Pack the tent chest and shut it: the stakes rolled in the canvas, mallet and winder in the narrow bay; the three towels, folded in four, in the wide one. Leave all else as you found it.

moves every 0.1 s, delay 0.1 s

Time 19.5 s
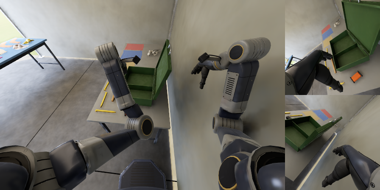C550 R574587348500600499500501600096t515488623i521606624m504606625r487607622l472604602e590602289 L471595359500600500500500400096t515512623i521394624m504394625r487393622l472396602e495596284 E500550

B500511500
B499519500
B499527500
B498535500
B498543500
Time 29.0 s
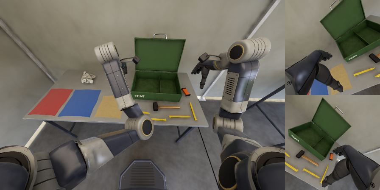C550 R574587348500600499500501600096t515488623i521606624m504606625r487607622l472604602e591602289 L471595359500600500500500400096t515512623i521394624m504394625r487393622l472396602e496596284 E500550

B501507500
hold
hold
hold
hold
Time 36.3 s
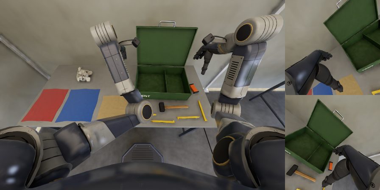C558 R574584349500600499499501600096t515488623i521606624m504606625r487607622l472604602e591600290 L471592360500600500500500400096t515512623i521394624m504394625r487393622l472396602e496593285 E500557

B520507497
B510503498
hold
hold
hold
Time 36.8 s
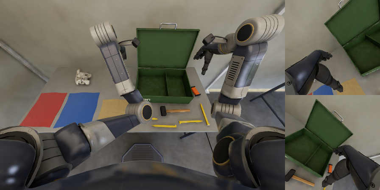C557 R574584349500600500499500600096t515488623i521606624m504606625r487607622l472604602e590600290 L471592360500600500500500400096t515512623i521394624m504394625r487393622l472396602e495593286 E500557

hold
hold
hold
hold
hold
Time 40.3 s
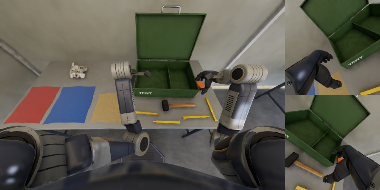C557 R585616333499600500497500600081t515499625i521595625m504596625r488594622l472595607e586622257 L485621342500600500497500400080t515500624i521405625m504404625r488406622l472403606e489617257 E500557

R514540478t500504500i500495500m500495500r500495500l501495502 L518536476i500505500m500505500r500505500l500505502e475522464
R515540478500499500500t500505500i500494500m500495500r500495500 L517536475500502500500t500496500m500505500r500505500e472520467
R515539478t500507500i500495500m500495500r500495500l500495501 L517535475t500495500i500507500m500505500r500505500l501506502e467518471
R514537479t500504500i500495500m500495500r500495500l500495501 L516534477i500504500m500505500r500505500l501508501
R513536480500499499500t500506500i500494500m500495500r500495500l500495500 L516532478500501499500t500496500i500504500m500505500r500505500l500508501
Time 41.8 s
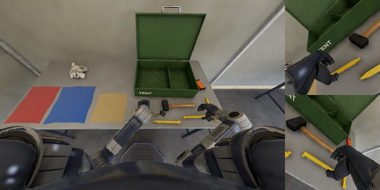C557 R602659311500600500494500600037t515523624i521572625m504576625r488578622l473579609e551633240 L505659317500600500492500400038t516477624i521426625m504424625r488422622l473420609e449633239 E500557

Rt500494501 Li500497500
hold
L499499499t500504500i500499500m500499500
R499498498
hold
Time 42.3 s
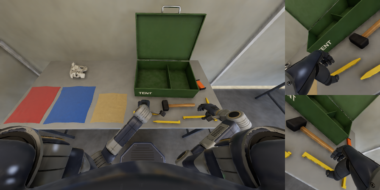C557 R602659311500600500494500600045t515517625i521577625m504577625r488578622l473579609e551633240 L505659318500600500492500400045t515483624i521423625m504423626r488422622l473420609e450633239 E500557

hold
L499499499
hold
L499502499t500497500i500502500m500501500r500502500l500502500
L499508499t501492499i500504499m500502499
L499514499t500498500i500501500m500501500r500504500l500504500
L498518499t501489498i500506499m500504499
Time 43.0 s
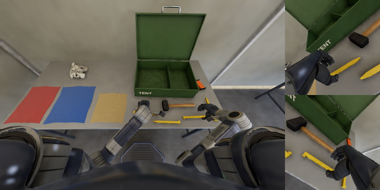C557 R602659310500600500494500600045t515517625i521577625m504577625r488578622l473579609e551633240 L505661317500600500492500400039t515479624i521426625m504424625r488424622l473422609e449633239 E500557

L498519499t500500501i500502500m500502500
L499520500t500498500m500501500r500503500l500503500
L499519500t500490498i500506499m500503499r500504500l500504500
L498515499t500501500i500500501m500501500l500503500
L499510499t501488497i500506499m500503499
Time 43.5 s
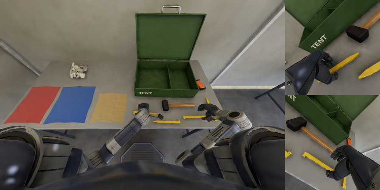C557 R602659310500600500494500600045t515517625i521577625m504577625r488578622l473579609e551633240 L504672318500600500492500400027t516471623i521431625m504428624r488429622l472427609e445633239 E500557

Lt499505502i500499501m500501501
Lt500498500i500502500m500500501
Lt499507502i500498501m500502501
L499501499t500505501
Lt500498501i500504500m500505500r500505500l500505500
Lm500505500
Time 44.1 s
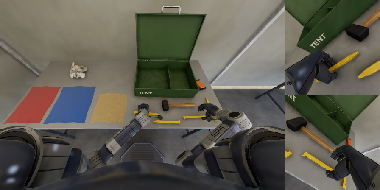C557 R602659311500600500494500600045t515517625i521577625m504577625r488578622l473579609e551633240 L504673318500600500492500400026t515473624i521432625m504431625r488430622l472428609e444633239 E500557

L499501499500499500500t500496500i500505500m500505500r500505500l500505500
L499502499t500495500i500505500m500505500r500505500l500505500
L499502499500500500500t500494500i500504500m500505500r500505500l500505500
Li500505500m500505500r500505500l500505500
Lt501493499i500505500m500505500r500505500l500505500
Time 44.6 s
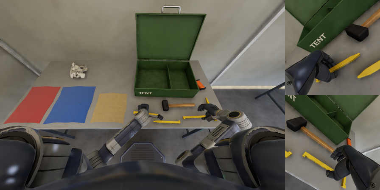C557 R602659311500600500494500600045t515517625i521577625m504577625r488578622l473579609e551633240 L505673318500600500492500400016t514470625i521440625m504439625r488439622l472437609e444633239 E500557

Lt501491499i500505500m500505500r500505500l500505500
Lt500495499i500505500m500505500r500505500l500505500
Li500501500m500501500r500501500l500506500
Lt501487496i500505498m500502498r500502499
Lt502479493i500508497m500503498r500503499
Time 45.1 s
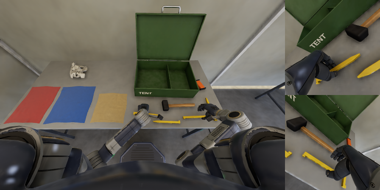C557 R602659311500600500494500600045t515517625i521577625m504577625r488578622l473579609e551633240 L505673318500600500492500400011t515469626i521443626m504443626r488443622l472445609e444633239 E500557

Lt503473490i500511495m500505497r500503499
Lt503475491r500503499
Li499513495m500506497r500504498
Lt502476491m500506498
hold
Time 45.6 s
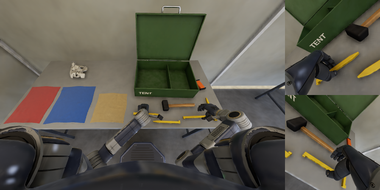C557 R602659311500600500494500600045t515517625i521577625m504577625r488578622l473579609e551633240 L505673318500600500492500400009t515467625i522443626m504443625r487444622l472447609e444633239 E500557

hold
L498495500
L497488500
L496481501
L494479500
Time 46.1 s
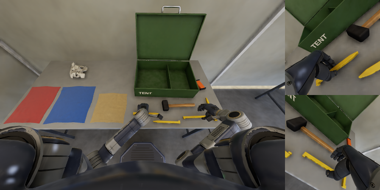C557 R602659310500600500494500600045t515517625i521577625m504577625r488578622l473579609e551633240 L504670318500600500492500400008t516467625i521443626m504443625r487444621l472447609e444633239 E500557

L488481501
L481483502500499500500
L471485502500498500500
L465486503
L465488503500499500500t500476491i499514494r501502499
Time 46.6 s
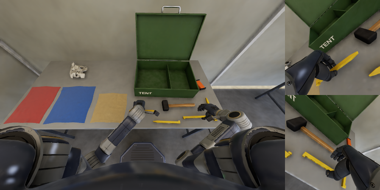C557 R602659310500600500494500600045t515517625i521577625m504577625r488578622l473579609e551633240 L493661319500600500494500400008t516467625i521443626m504443625r487444621l472447609e438632238 E500557

L470491502500498500500
L483495500
hold
L500500500
L500500500
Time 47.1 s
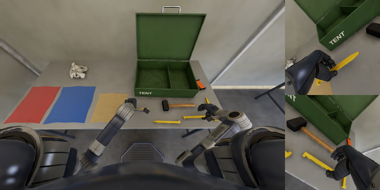C557 R602659310500600500494500600045t515517625i521577625m504577625r488578622l473579609e551633240 L484657320500600500496500400008t515467625i522443626m504443625r488444621l472447609e434632237 E500557

L497500499
L485500500
L472501502500499500500e479495497
L461502504
L455503505500499500500
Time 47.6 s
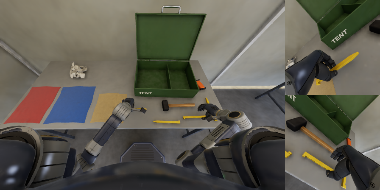C557 R602659310500600500494500600045t515517625i521577625m504577625r488578622l473579609e551633240 L475658321500600500496500400008t515467625i522443626m504443625r488444621l472447609e426630235 E500557

L452504505
L452505504500498500500e472488488
L453505504
L457506504
L465506503500499500500
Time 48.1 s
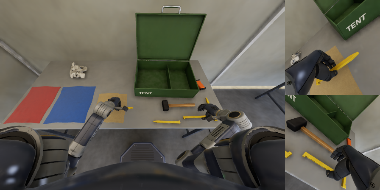C557 R602659310500600500494500600045t515517625i521577625m504577625r488578622l473579609e551633240 L453660323500600500499500400008t515467625i522443626m504443625r488444621l472447609e415625230 E500557

L473506502e488492494
L479508501
L484510501
L486511501t499477491m501506497
L488512500
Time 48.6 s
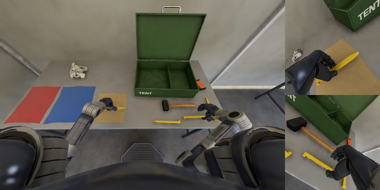C557 R602659310500600500494500600045t515517625i521577625m504577625r488578622l473579609e551633240 L437665325500600499499499400008t515467625i522443626m504443625r488444621l472447609e409620226 E500557

L490512500501500500500
L491512500
L494510499
L497507499
L498504499
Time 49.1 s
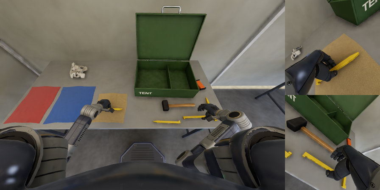C557 R602659310500600500494500600045t515517625i521577625m504577625r488578622l473579609e551633240 L433672325500600500499500400008t515467625i522443625m505443625r488443621l472447609e408620224 E500557

hold
hold
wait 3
L501499499
L502499499
hold
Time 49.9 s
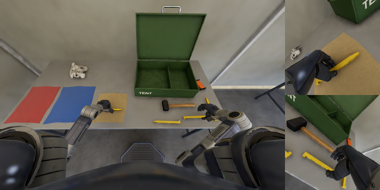C557 R602659310500600500494500600045t515517625i521577625m504577625r488578622l473579609e551633240 L433673325500600500499500400008t515467625i522443625m505443625r488443621l472447609e408620224 E500557

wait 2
Lt500488497i499507498m500503499r500501500
Lt500501500i500501500m500501500r500501500
Lt500502500i500499500m500498500r500498500l500498500
Lt500502500i500497500m500497500r500497500l500497500
Lt500502500i500496500m500496500r500495500l500495500
Lt500505500i500492500m500493500r500493500l500492500
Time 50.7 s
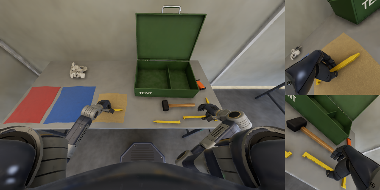C557 R602659310500600500494500600045t515517625i521577625m504577625r488578622l473579609e551633240 L433672325500600500499500400013t515470625i522442626m505441625r488442622l472445609e408620224 E500557

Lt500503500i500494500r500494500l500489500
Ll500492500
Lt500499499l500494500
hold
Lm499500500
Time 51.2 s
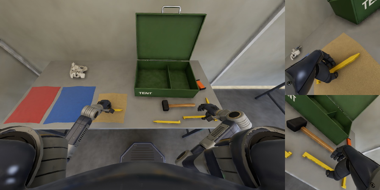C557 R602659310500600500494500600045t515517625i521577625m504577625r488578622l473579609e551633240 L433672325500600500499500400023t515473625i522435626m505435625r488434622l472433609e408620224 E500557

hold
hold
L500493499r500499500
L500486499i499499500m500499500e496498503
L501482500r500499500e495498503
L503481499t500502501i500498500m500498500r500498500l501498500
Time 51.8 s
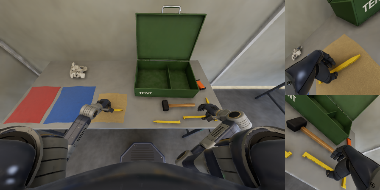C557 R602659310500600500494500600045t515517625i521577625m504577625r488578622l473579609e551633240 L433669325500600500499500400023t515472624i521434626m504434625r487434622l472432609e407619225 E500557

L510482497
L519483496t500502500i500498500m500498500r500498500l500497500
L528484494
L533485493t500502500i500498500m500498500r500498500e511508508
L531488493l500499500e510508509
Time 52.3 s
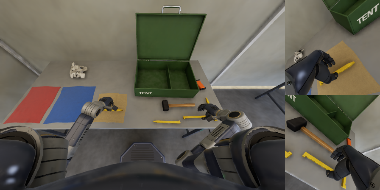C557 R602658311500600500494500600045t515517625i521577625m504577625r488578622l473579609e551633240 L444659323500600500500500400028t515475624i521431626m504432625r487431622l472429609e410622227 E500557

L526491494t500501500e510507507
L515495496
hold
hold
hold
hold
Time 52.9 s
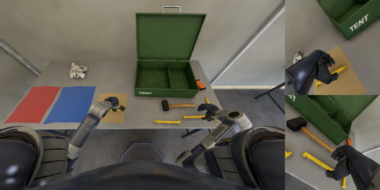C557 R602659310500600500494500600045t515517625i521577625m504577625r488578622l473579609e551633240 L451656322500600500499500400030t515475624i521430626m504431625r487430622l472428609e413624229 E500557

hold
L500500499
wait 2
Rt500501500i500499500r500499500 L513500495
Rt500502500i500501500l500499500 L528500492
R500500500t500501500i500499500m500499500r500499500 L538500490
R500501500t500501500i500501500m499500500r500498500l500498500 L542500489e515508512
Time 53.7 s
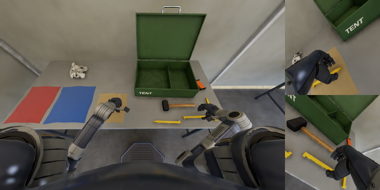C557 R602659311500600500494500600043t515518625i521577625m504576625r488577622l472579609e551633240 L462657319500600500499500400030t515475624i521430626m504431625r487430622l472428609e417626231 E500557

R500501499t500505499i500498500m500499500 L546500488500501500500e519509514
R499501499t500502500i500497500m500498500r500498500l500498500 L549501487e525511514
R499502499t500506499 L551501486e531511512
R499502499500501500500t499500500i500498500m500497500r500498500l500498500 L553501486e535509510
R499502499t500505499i500498500m500499500l500499500 L554501486
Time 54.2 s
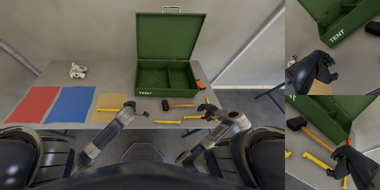C557 R602660311500600500495500600036t515523624i521574625m504574625r488574622l472576609e550633240 L489657313500600500499500400030t515475624i521430626m504431625r487430622l472428609e431631238 E500557

R499502499t500499500m500498500r500498500l500498500 L553501486
R499503499t500504500i500498500l500499500 L552502486500501500500
R499503499t500498500m500498500r500499500l500498500 L550502487
R499503499t500504500i500498500l500499500 L547502488
R499503499t500498500m500499500r500499500l500499500 L543502489
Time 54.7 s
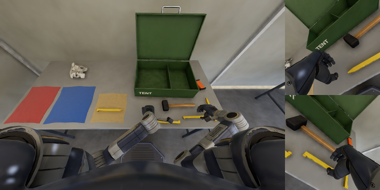C557 R601662311500600500495500600032t515524624i521571625m504572625r488572622l472574609e549633240 L517659306500600500498500400030t515475624i521430626m504431625r487430622l472428609e453633240 E500557

R499503500t500503500 L538502490
R498503500t500498500m500499500r500499500l500499500 L533503491
R498503499 L527503493
R498504499t500499500i500501500m500501500r500499500 L521504495
R499506499t500499500i500499500m500499500 L517507496
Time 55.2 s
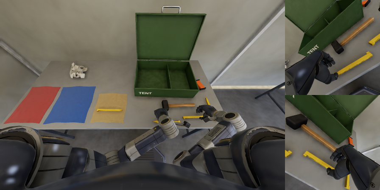C557 R601664311500600500495500600032t515524624i521570625m504571625r488571622l472573609e548633240 L534661302500600500498500400030t515475624i521430626m504431625r487430622l472428609e466630240 E500557

R499508499i500501500m500500501l500499500 L514510496
R498509499t500504500i500498500m500498500 L513514497
R498510499t500499500i500501500m500499500 L512516497
R499511499t500506499i500497500m500498499 L511517497
R499511499t500499500i500501500m500499500r500499500 L509516497
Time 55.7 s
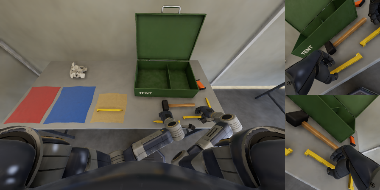C557 R600669311500600500495500600030t515525624i521570625m504570625r488571622l472572609e546633240 L541667301500600500498500400030t515475624i521430626m504431625r487430622l472428609e470629240 E500557

R499509499i500499500 L506514498
R498507499m500501500 L503510499
L501505499
hold
hold
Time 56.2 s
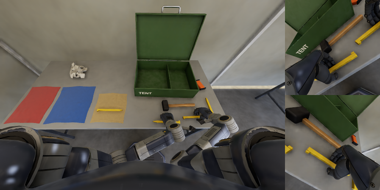C557 R600673311500600500495500600029t515525624i521569625m504570625r488570622l472572609e545633240 L544673301500600500498500400030t515475624i521430626m504431625r487430622l472428609e471629241 E500557

Rt500503500i500496500m500495500r500495500l500495500 Lt500495500i500507500m500505500r500506500l500505500
hold
Rt500503500i500496500r500495500l500495500 Lt500495500i500507500m500506500r500506500l500505500
Rt500503500i500496500m500495500r500495500l501495500 Lt500495500i500507500m500506500r500506500l500505500
Ri500496500m500495500r500495500l501495500 Lt500496500i500507500m500506500r500506500l500505500
Rt500503500i500496500m500495500r500495500l500495500 Lt500496500i500508499m500506500r500506500l500505500
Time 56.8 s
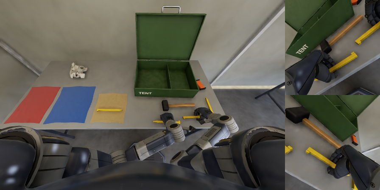C557 R600673311500600500495500600021t515528624i521564625m504564625r488564622l472566609e545633240 L544673301500600500498500400017t515470624i521438626m504437626r487437622l472434609e471629241 E500557

Rt500503500i500496500m500495500r500495500l500495500 Lt500495500i500506499m500506500r500506500l500505500
Rt500503500i500496500m500495500r500495500l500495500 Lt500500499i500502499m500506500r500506500l500505500
Rt500503500i500496500m500495500r500495500l500495500 Lt501495498i499504498m500501499r500503499l500508500
Rt500499500i500496500m500499500r500495500l500495500 Lt501485495i499508497m501502498r500503499
Ri500495500m500501500r500499500l500495500 Lt502476492i499511496m501503497r500503499
